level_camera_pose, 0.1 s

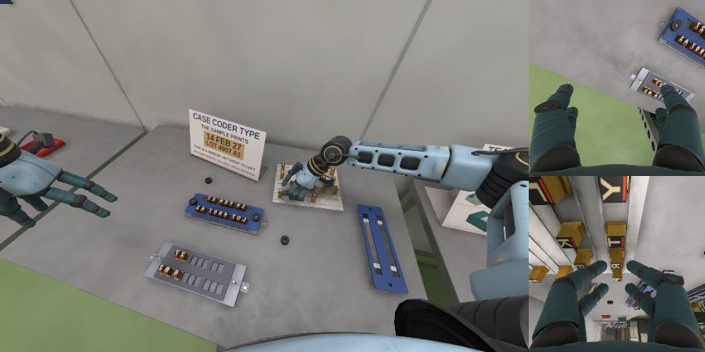R 85 491 379, -48 87 8, -16 0 -99, 25, tips 19 -20 130, 19 21 130, -19 20 131, -19 -20 131. L -390 308 189, 0 100 0, 99 0 17, 112, tips 19 66 131, 19 -66 131, -19 -66 131, -19 66 131. Base. Camera 543, 0 74 67, 100 0 0
R521623345452587508484500401025t500500500i500500500m500500500r500500500 L403577297500600500599500517112t500500500i500500500m500500500r500500500 B500500500

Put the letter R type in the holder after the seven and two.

R521624345452587508484500401025i500500501
